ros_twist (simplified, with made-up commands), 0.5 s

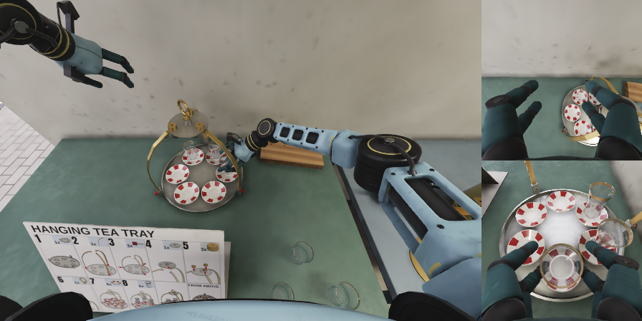R 547 61 90, -2 70 -71, 100 3 0, 68, tips 19 -42 131, 19 42 131, -19 26 133, -19 -27 133. L 581 330 408, 65 0 -76, 0 -100 0, 68, tips 18 42 131, 19 -42 131, -19 -40 131, -19 41 132. Base. Head 0 52. Camera 129 1 639, 61 0 -79, 0 -100 0

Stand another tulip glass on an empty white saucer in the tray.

right_twist: {linear: {x: 0.000, y: 0.002, z: -0.009}, angular: {x: 0.00, y: 0.00, z: 0.00}}
right_gripper: {position: 0.068}
right_thumb: {thumb_x: 0.000, thumb_y: 0.000, thumb_z: 0.000}
right_index: {index_x: 0.000, index_y: 0.000, index_z: 0.000}
right_middle: {middle_x: 0.000, middle_y: 0.000, middle_z: 0.000}
right_ring: {ring_x: 0.000, ring_y: 0.000, ring_z: 0.000}
left_twist: {linear: {x: 0.000, y: 0.000, z: 0.000}, angular: {x: 0.00, y: 0.00, z: 0.00}}
left_gripper: {position: 0.068}
left_thumb: {thumb_x: 0.000, thumb_y: 0.000, thumb_z: 0.000}
left_index: {index_x: 0.000, index_y: 0.000, index_z: 0.000}
left_middle: {middle_x: 0.000, middle_y: 0.000, middle_z: 0.000}
left_ring: {ring_x: 0.000, ring_y: 0.000, ring_z: 0.000}
cmd_vel: {linear: {x: 0.000, y: 0.000}, angular: {z: 0.000}}
head: {pan: 0.00, tilt: 0.00}
